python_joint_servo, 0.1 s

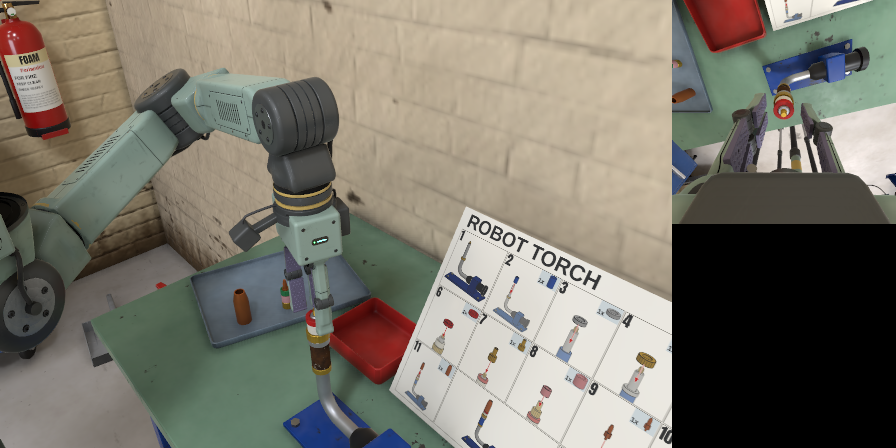R joints -9 106 67 120 64 101 98, 437 -307 224, 0 0 -100, -57 -82 0, 44. Torso joints 617. Base. Camera -3 -650 673, 71 49 -51, 53 -84 -7
arm.servo_j([-0.155, 1.852, 1.170, 2.098, 1.119, 1.755, 1.710])
arm.gripper.move(0.044)
torso.move(0.617)
base.move(0.000, 0.000, 0.000)

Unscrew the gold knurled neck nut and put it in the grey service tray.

arm.servo_j([-0.148, 1.805, 1.195, 2.127, 1.167, 1.752, 1.831])
